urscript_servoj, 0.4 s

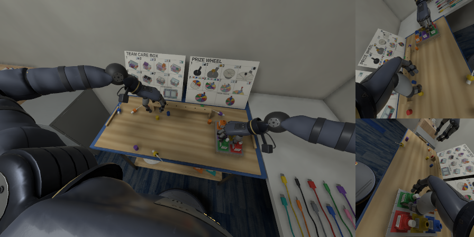R joints 97 41 -122 105 118 -31 -48, 455 -89 99, 0 0 -100, 0 100 0, 29, tips 15 25 124, 24 69 125, 6 69 125, -10 41 66, -21 39 60. L joints 119 82 -128 122 -78 45 158, 430 278 193, 0 0 -100, -58 82 0, 33, tips 15 -23 124, 24 -71 125, 7 -71 125, -10 -40 66, -21 -39 60. Torso joints 721. Base. Head 23 53. Camera 119 27 624, 56 24 -79, 39 -92 0
servoj([1.6924, 0.7099, -2.1362, 1.8384, 2.0602, -0.5488, -0.8358]) # right
rq_move(177) # right
set_thumb([0.015, 0.025, 0.124]) # right
set_index([0.024, 0.069, 0.125]) # right
set_middle([0.006, 0.069, 0.125]) # right
set_ring([-0.010, 0.041, 0.066]) # right
set_little([-0.021, 0.039, 0.060]) # right
servoj([2.0813, 1.4225, -2.2354, 2.1270, -1.3651, 0.7846, 2.7553]) # left
rq_move(166) # left
set_thumb([0.015, -0.023, 0.124]) # left
set_index([0.024, -0.071, 0.125]) # left
set_middle([0.007, -0.071, 0.125]) # left
set_ring([-0.010, -0.040, 0.066]) # left
set_little([-0.021, -0.039, 0.060]) # left
set_torso([0.721])
set_base([0.000, 0.000, 0.0000])
set_head([0.4004, 0.9175])

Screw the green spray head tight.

servoj([1.5175, 0.5936, -1.8833, 1.5646, 2.2232, -1.1079, -1.5351]) # right
set_thumb([0.014, 0.025, 0.124]) # right
set_ring([-0.010, 0.041, 0.065]) # right
servoj([2.0817, 1.4229, -2.2357, 2.1288, -1.3672, 0.7851, 2.7576]) # left
set_thumb([0.015, -0.022, 0.124]) # left
set_middle([0.007, -0.070, 0.125]) # left
set_base([0.000, 0.000, -0.0002])
